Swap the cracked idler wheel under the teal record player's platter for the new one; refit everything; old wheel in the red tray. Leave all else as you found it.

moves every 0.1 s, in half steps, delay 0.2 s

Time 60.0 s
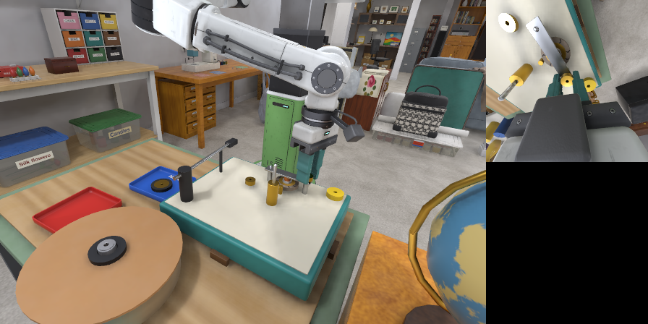C528 R539578372500600500563500577024e462494388

R503494501500386500500
R503494501499386498500
R503494501500386500500
R503494501500386500500e499490498
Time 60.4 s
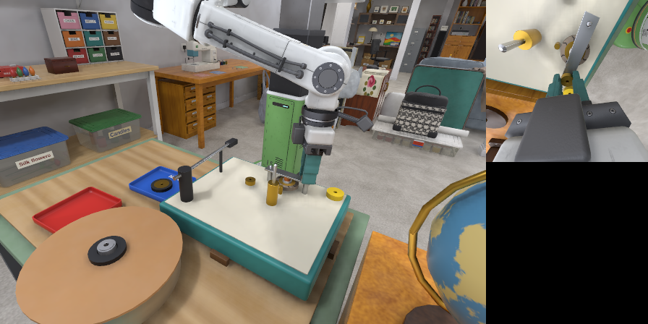C528 R539578372500600500486500599024e463490387

R503494501500388500500
R503494501500388500500
R503492501500386500500
R501492502502386499500
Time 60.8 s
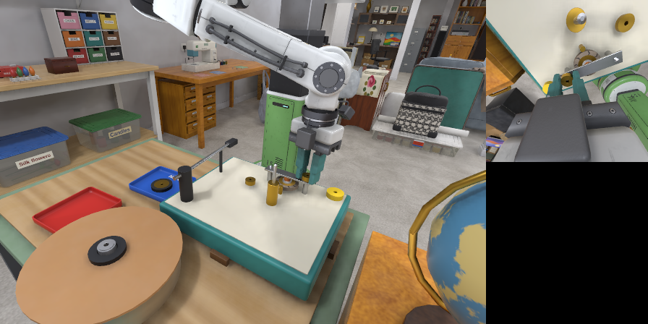C528 R539578372500600500413500549024e464488387

R501492502502386499500
R501492502500386500500
R501492502500386500500
R501492502500388500500
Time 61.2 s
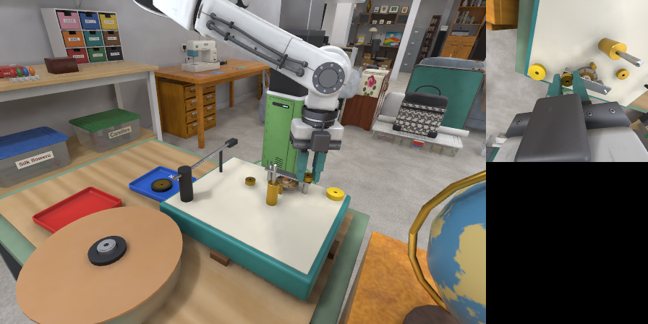C528 R539578372500600500405500469024e464486386

R501492502500394500500
R501492502500432500500
R501492502500474500500
hold
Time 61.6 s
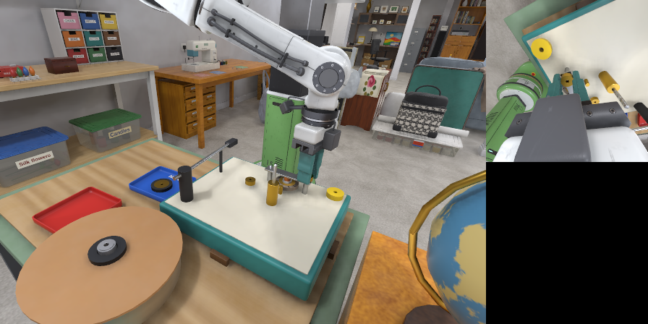C528 R539578372500600500444500417024e465485386

hold
R501494502500500500510
R501494502500508500500
R501496502500546500500
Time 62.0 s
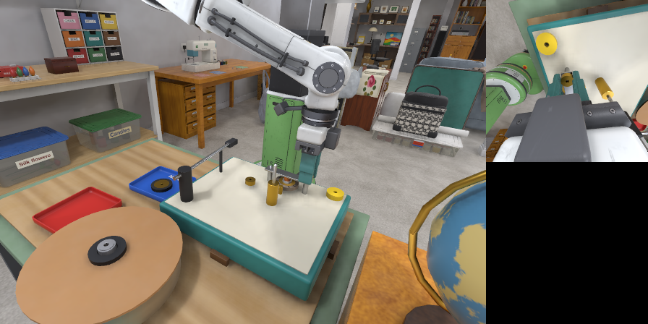C528 R539578372500600500448500414024e465485386

R501496502500588500500
R501496502500610500500
R498500501500616500500
R500500500500614500500
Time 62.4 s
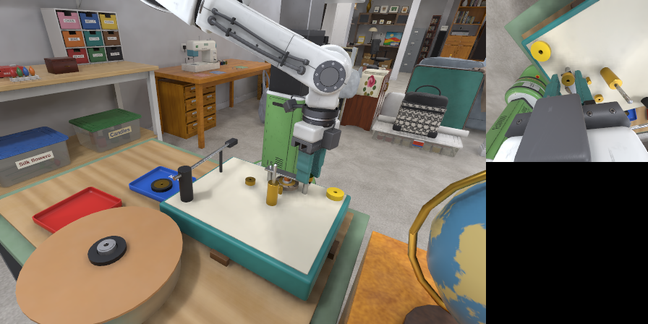C528 R539577372500600500413500451034e465485386

R500498500500614500500
R500500500500614500500
R498500501500614500500e493518504
R498500501500612500500
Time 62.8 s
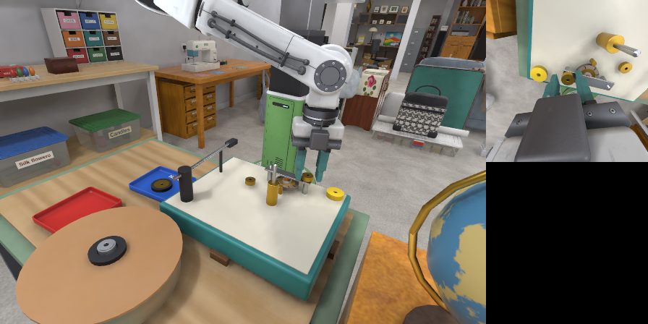C528 R539577372500600500409500541034e464487386

R500500500500612500500
R500500500500614500500
R500500500500614500500
R500498500500614500500
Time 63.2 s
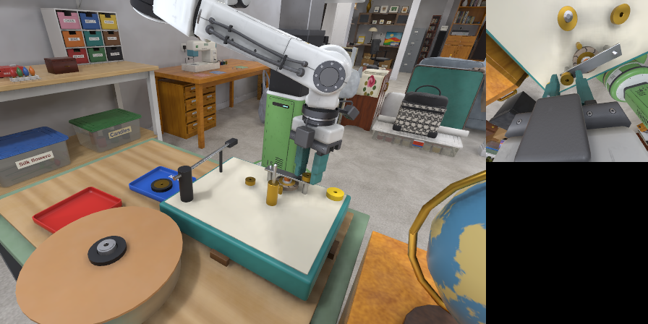C528 R539577372500600500467500595034e463490387

R500498500500612500500
R500498500498612501500
R500500500498614501500
R500500500500614500500
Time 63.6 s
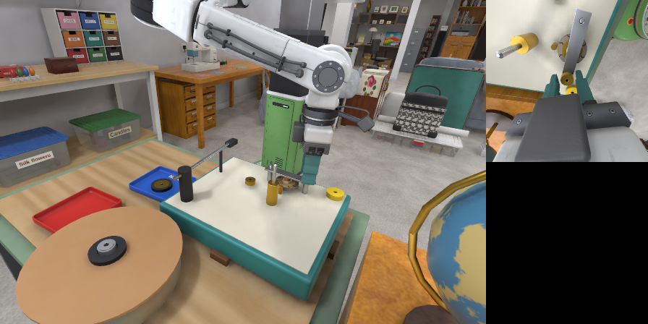C528 R539577372500600500537500593034e462493388

R500500500499614498500
R501498502500612500500e492522507
R501498502500612500500
R500500500500614500500
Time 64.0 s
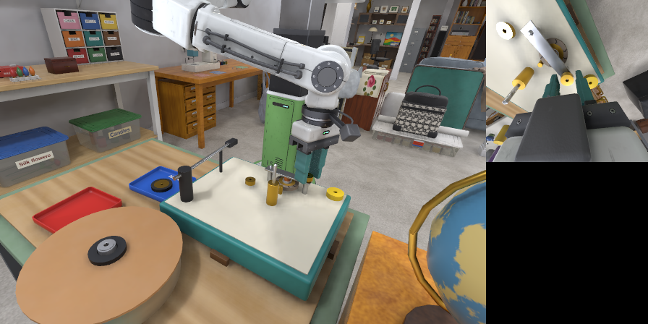C528 R539577372500600500593500536034e461496389

R500500500500614500500
R500498500500612500500
R500500500500612500500
R500500500500614500500
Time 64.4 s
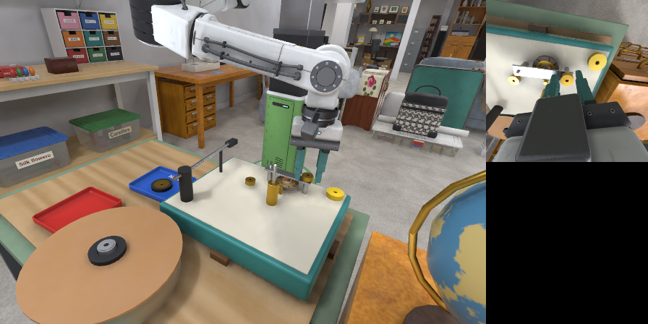C528 R539577372500600500585500447034e460501390

R500500500500614500500
R501498502500614500500
R500500500500606500466e500532513
R500502500500568500500
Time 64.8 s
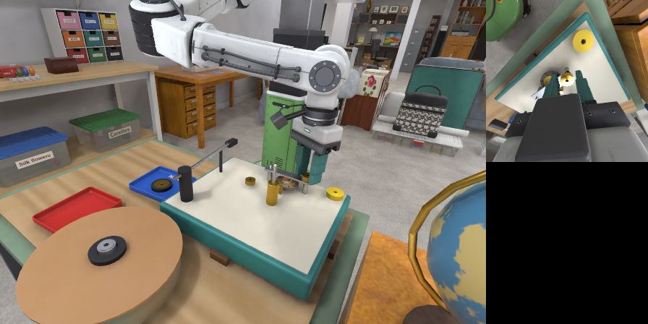C528 R539577372500600500529500404034e459506392

R500504500500518500500
R500500500500458500500
R500498500500412500500
R500498500500392500500
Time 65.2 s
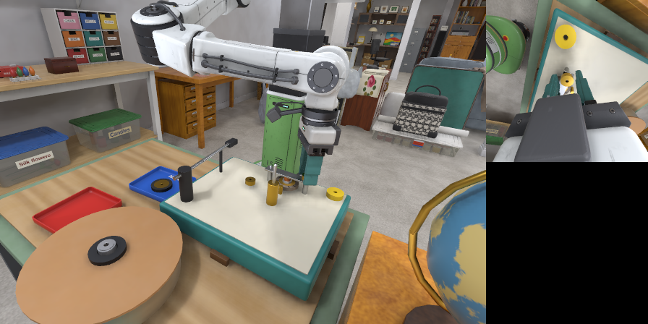C528 R539578372500600500512500401025e459508393

R500498500500388500500
R500498500498386501500
R500498500498386501500
R500496500500386500500
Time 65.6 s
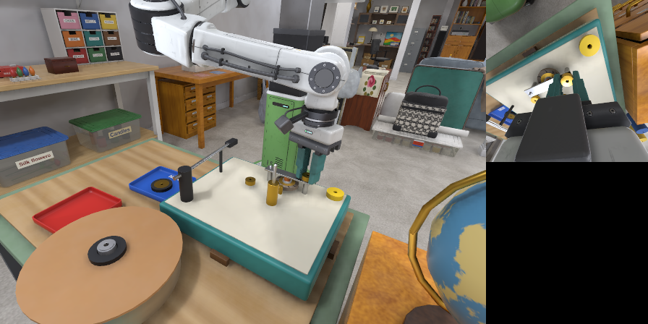C528 R539578372500600500580500440023e460502391

R500496500500386500500
R500496500500388500500
R500496500498388501500
R500496500498386501500
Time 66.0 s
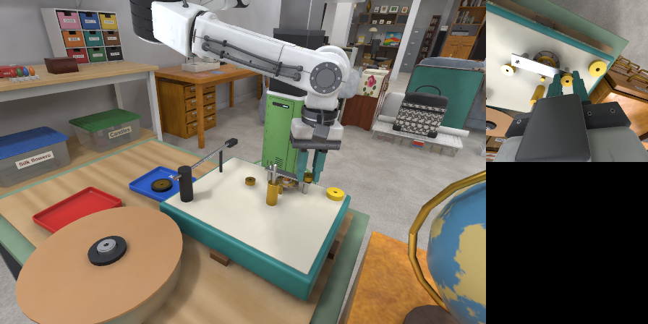C528 R539577372500600500599500517023e461497389

R500496500500386500500
R500496500500386500500
R500494500500386500500
R500494500500388500500
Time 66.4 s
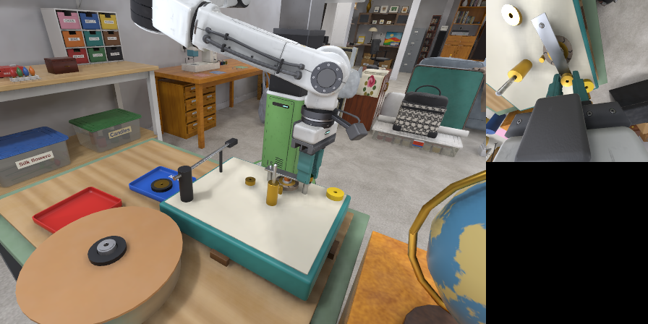C528 R539577372500600500555500584023e462493388

R500494500500388500500
R502494499500386500500
R502494499500386500500
R500494500500386500500
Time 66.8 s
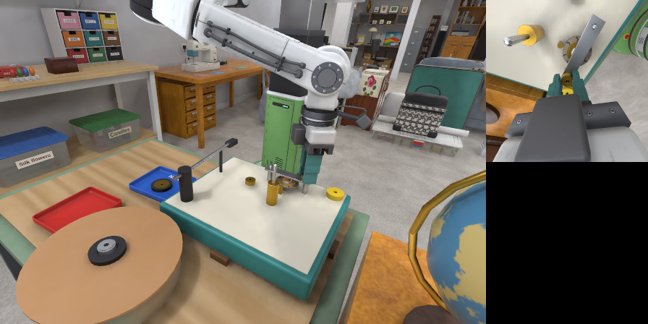C528 R539577372500600500466500594023e463490387

R500494500498386501500
R500494500498386501500e499490498
R500492500500388500500
R500492500500388500500
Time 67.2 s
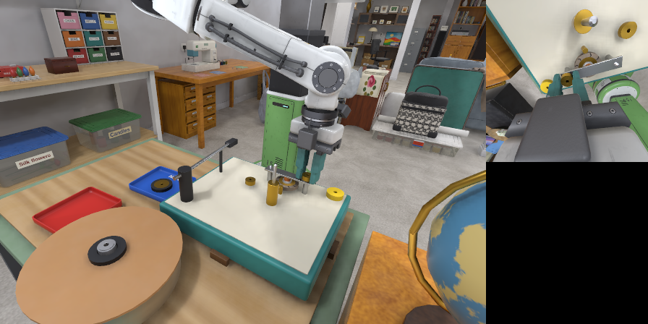C528 R539577372500600500413500548023e464488387

R500492500500386500500
R500492500500386500500
R500492500500386500500
R500492500500388500500
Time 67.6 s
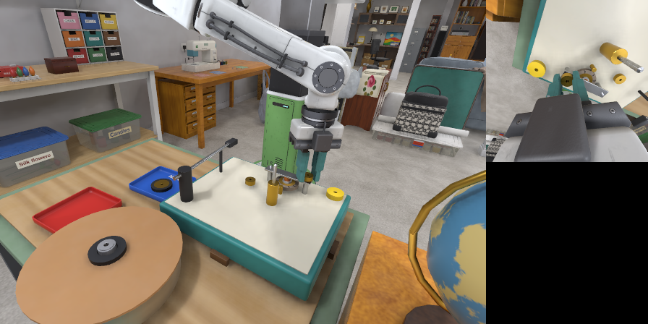C528 R539577372500600500405500469023e464486386

R500492500500394500500
R500492500500432500500
R500492500500474500500
hold
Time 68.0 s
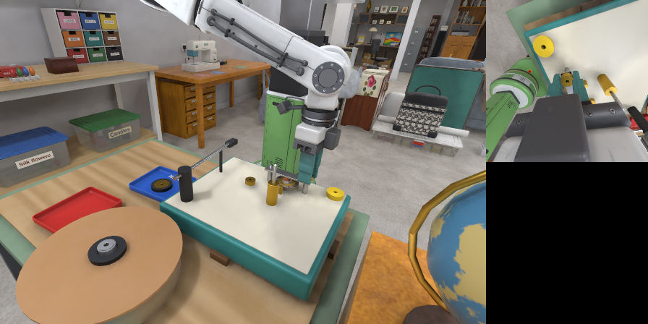C528 R539577372500600500447500415023e465485386

hold
R500494500500500500510
R500494500500508500500
R500496500500546500500
R500496500500586500500
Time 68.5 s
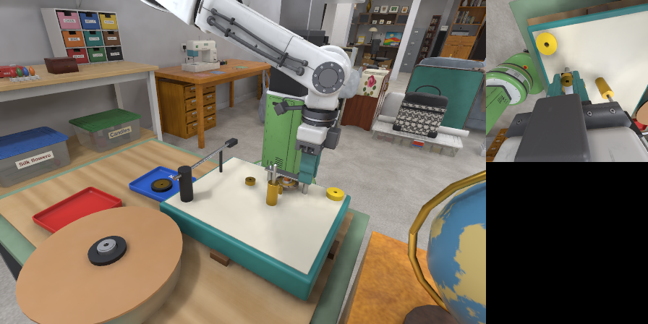C528 R539577372500600500443500418023e465485386

R500496500500608500500
R499500503500612500500
R499500503500614500500
R501500502500614500500
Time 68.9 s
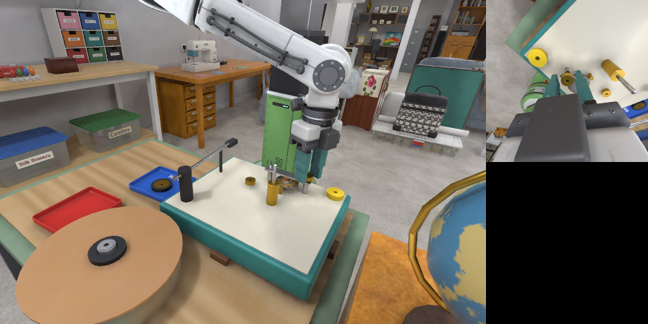C528 R539577372500600500405500470033e464485386

R500500500500614500500
R500500500500612500500e495516504
R500500500500612500500
R500500500500614500500
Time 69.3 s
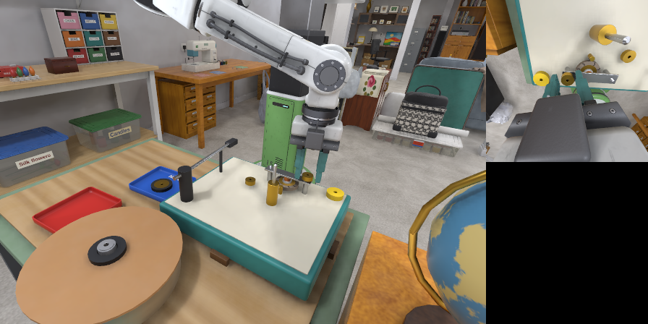C528 R539577372500600500413500550033e464488387

R500498500500614500500
R501500502500614500500
R501500502500612500500
R500498500500612500500
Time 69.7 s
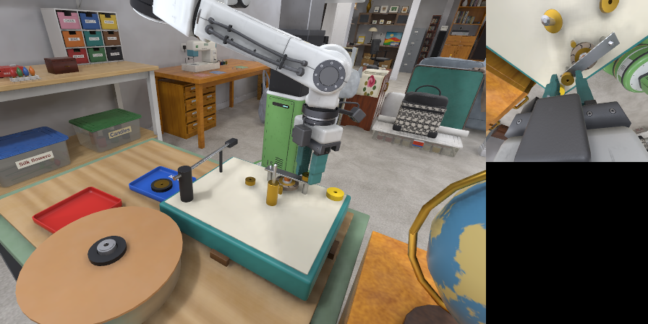C528 R539577372500600500477500597033e463490387

R500498500500614500500
R500500500500614500500
R500500500500614500500
R500498500498614501500e494522506
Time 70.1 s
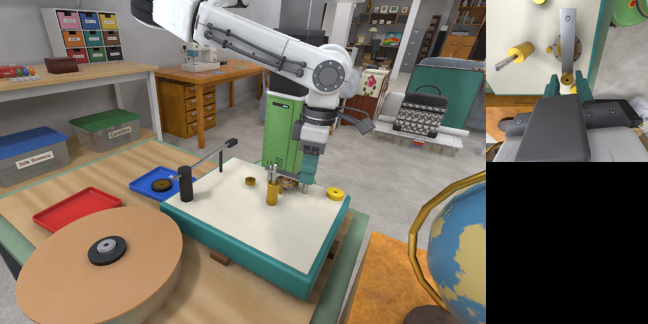C528 R539577372500600501564500577033e462493388

R500500500498612501500
R499500503500612500500
R500498500500614500500
R501500502500614500500
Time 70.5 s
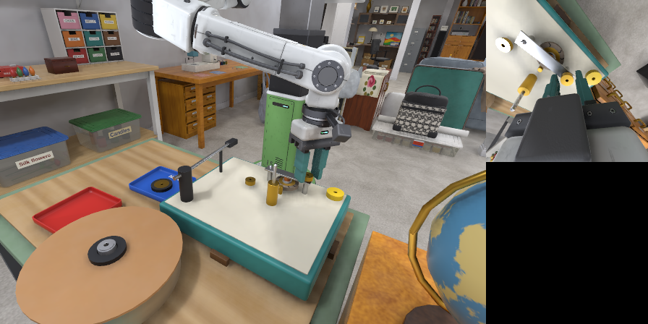C528 R539577372500600500599500516033e461498389

R500500500500612500500
R500500500500612500500
R500498500500614500500
R500498500500614500500
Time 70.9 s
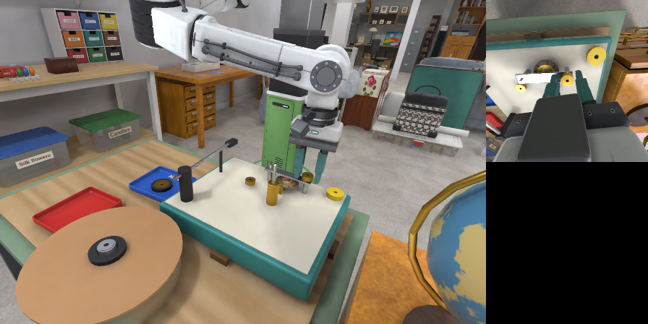C528 R539577372500600500579500439033e460502391

R500500500500614500500
R500500500500606500467
R501502502500568500500
R501502502500518500500
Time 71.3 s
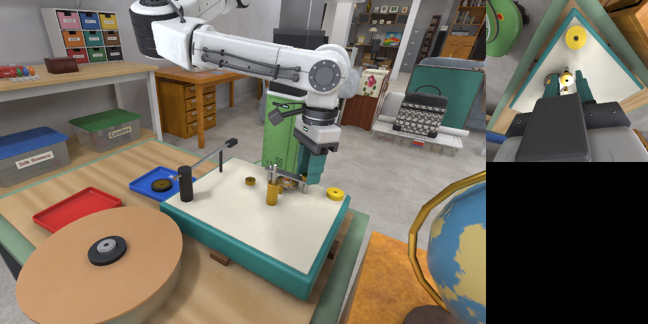C528 R539577372500600500510500401033e459507392

R500502500500458500500
R500500500500412500500
R500500500498390501500
R500500500498386501500
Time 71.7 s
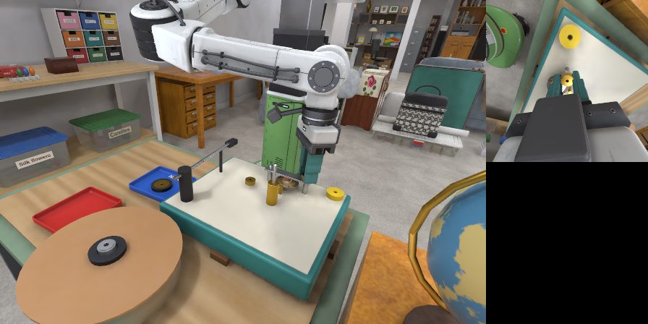C528 R539577372500600500540500408024e460506392

R500500500500388500500
R500500500500388500500
R500498500500386500500
R500498500500386500500
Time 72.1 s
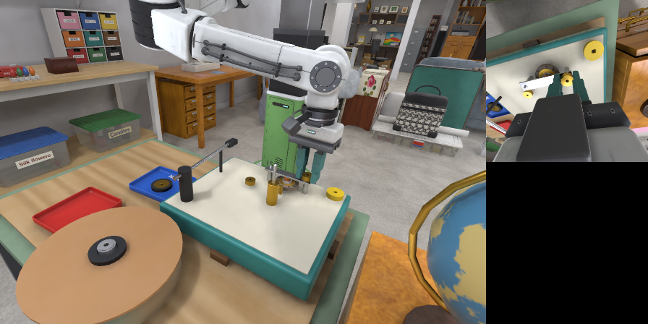C528 R539577372500600500590500457024e460500390

R500498500500386500500
R500498500500386500500
R500498500500386500500
R500498500500388500500
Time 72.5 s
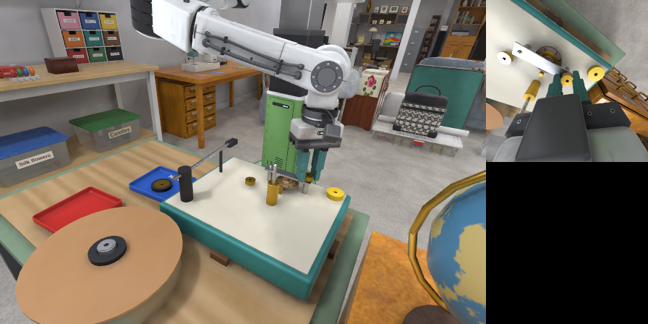C528 R539577372500600500593500537024e461496389

R500498500500388500500
R500496500500386500500
R500496500500386500500
R500496500500386500500
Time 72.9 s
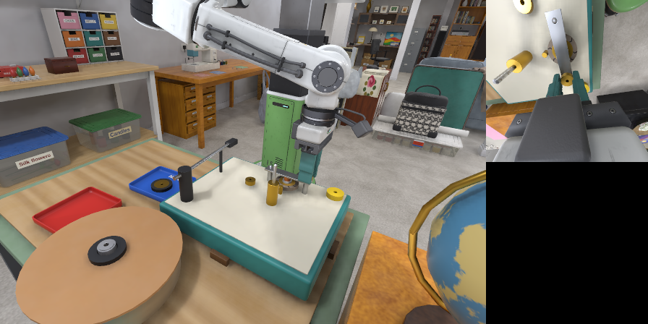C528 R539577372500600500527500596024e462492388

R500496500500388500500
R500496500500388500500
R500496500500386500500
R500496500500386500500
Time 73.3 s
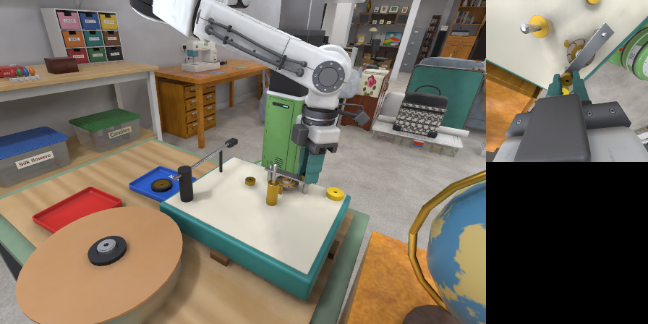C528 R539577372500600500457500590024e463489387

R500494500500386500500
R500494500500386500500
R500494500500386500500
R500494500500388500500
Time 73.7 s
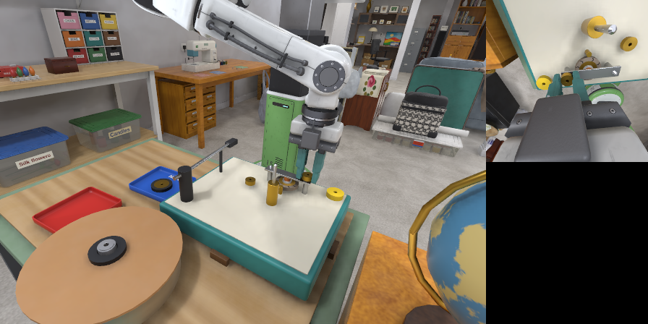C528 R539577372500600500402500520024e464486386

R500494500500388500500
R500494500500386500500
R500494500500386500500
R500492500500394500500
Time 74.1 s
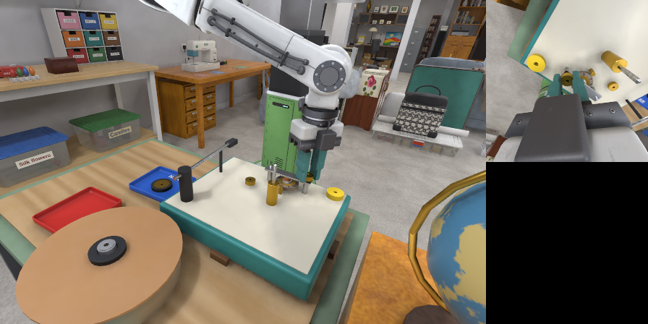C528 R539577372500600500413500451024e465485386

R500492500500432500500
R500492500500474500500
hold
hold
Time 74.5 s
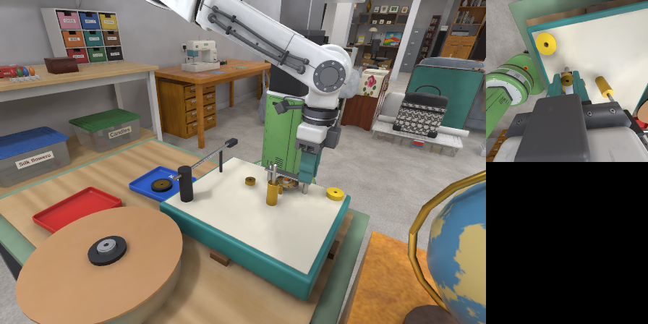C528 R539577372500600500448500415024e465484386

R500494500500500500510
R500496500500508500500
R500496500500546500500
R500496500500586500500
R501498502500608500500e492512502
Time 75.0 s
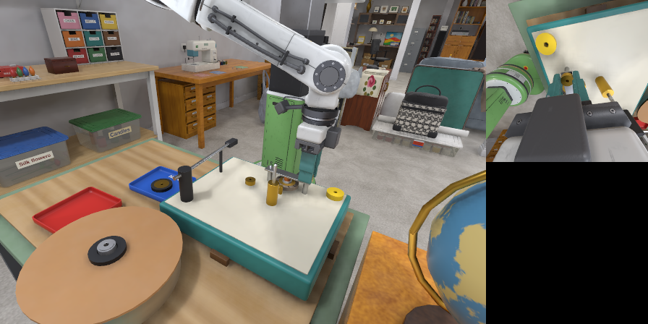C528 R539577372500600500437500422027e465484386

R499502503500612500500
R499502503500614500500
R500498500500614500500
R500500500500612500500
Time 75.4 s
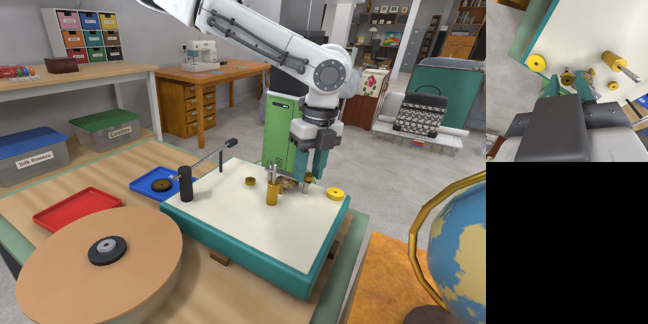C528 R539577372500600500400500501034e464486386

R500500500500612500500
R500500500499614498500
R500500500499614498500
R500500500500614500500
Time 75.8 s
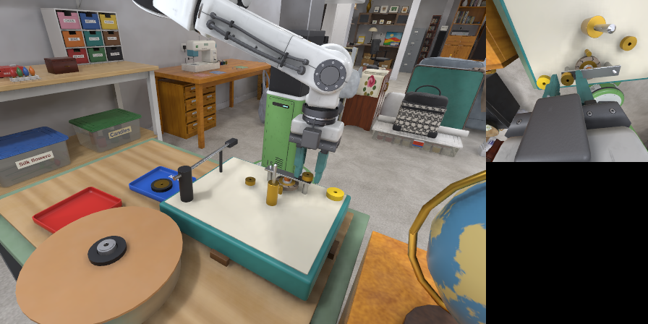C528 R539577372500600500432500574034e463488387

R501498502500612500500
R501498502500612500500e496520506
R500500500500614500500
R500500500500614500500
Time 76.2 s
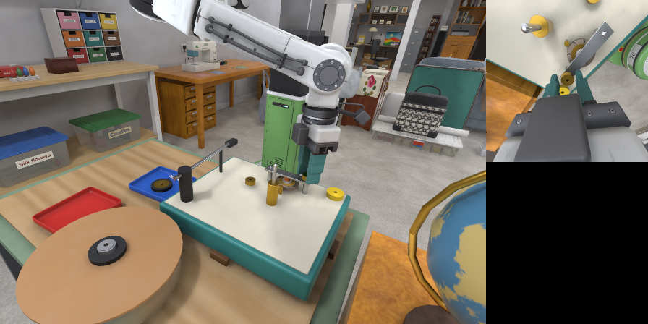C528 R539576372500600500507500600034e462491387

R500500500500612500500
R500498500500612500500
R500500500500614500500
R500500500500614500500
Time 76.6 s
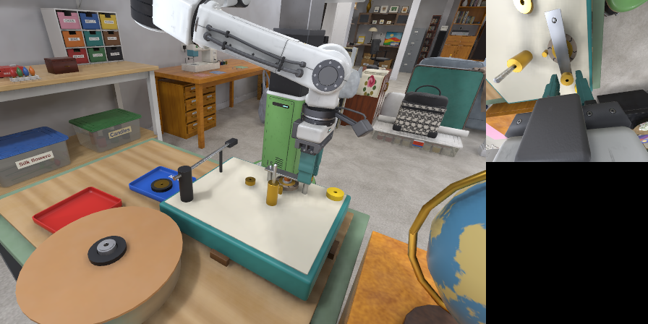C528 R539577372500600500571500570034e462494388

R500500500500614500500
R500498500500612500500
R501500502500612500500
R500498500500614500500
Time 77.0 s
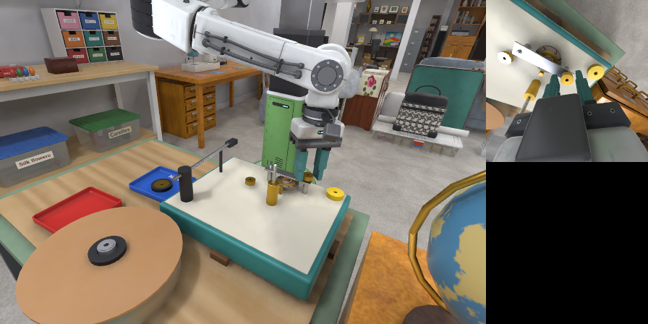C528 R539577372500600500599500486034e461498389

R500500500500614500500
R499500503500612500500
R500498500500612500500
R500500500500614500500
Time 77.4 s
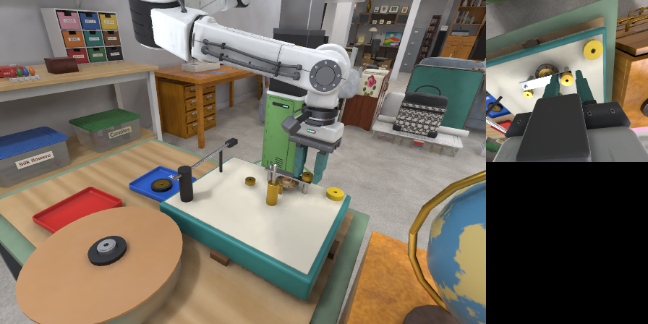C528 R539577372501600500565500424034e460502391

R500500500500606500466
R501502502501568502500
R500502500500518500500
R500502500500458500500
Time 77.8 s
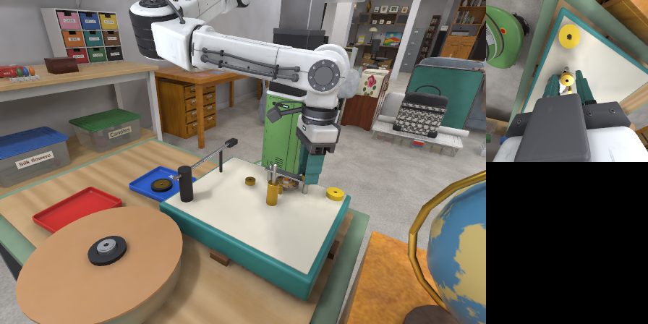C528 R539577372500600500500500400027e460507392

R500500500500412500500
R500500500500390500500
R500500500498386501500
R500500500498386501500
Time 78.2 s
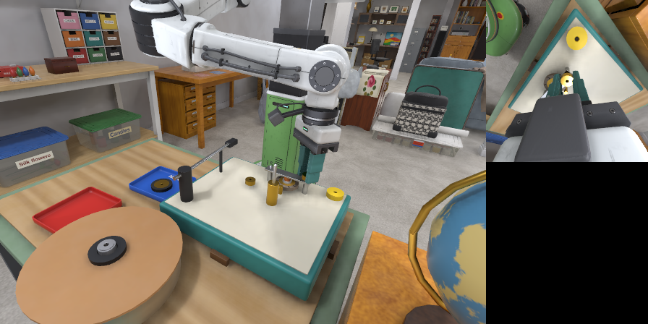C528 R539577372500600500549500413024e460503391

R500500500500386500500
R499500498500388500500
R499498498498388501500
R499498498498386501500e503486495
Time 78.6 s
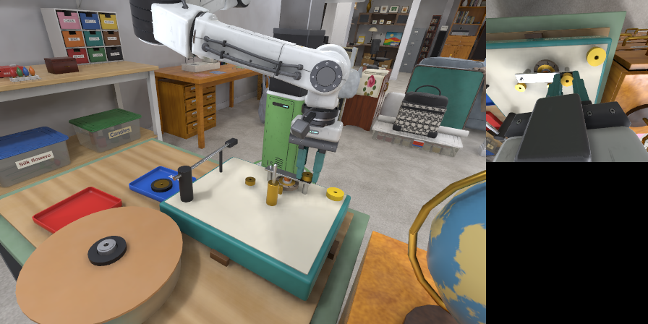C528 R539577372500600500597500477024e461498390

R500498500500386500500
R502498499500386500500
R502498499500386500500
R502498499500388500500
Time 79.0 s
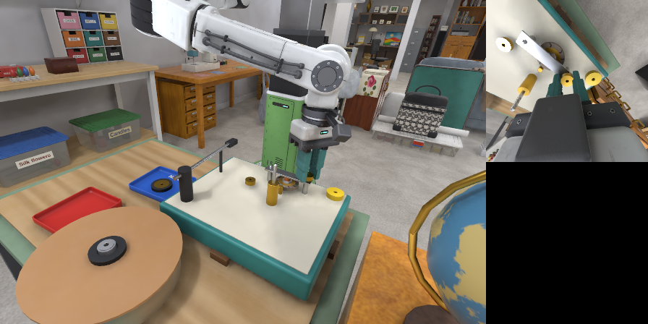C528 R539577372500600500577500564024e461495388

R502498499500388500500
R502496499500386500500
R502496499500386500500
R502496499499386498500
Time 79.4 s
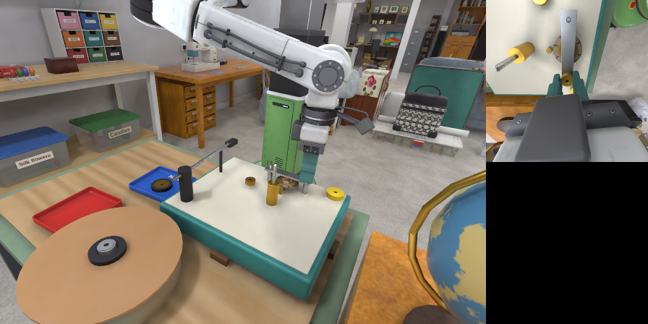C528 R538577372500600500517500599024e462491387

R502496499500386500500
R502496499500386500500
R503496501500388500500
R503496501500388500500
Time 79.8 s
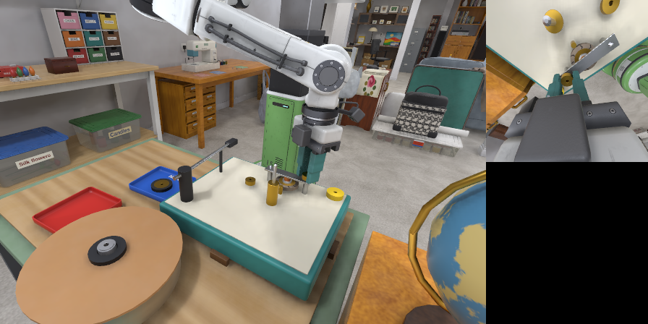C528 R538577372500600500439500579024e463488387

R501494502500386500500
R501494502500386500500
R501494502500386500500
R501494502500386500500
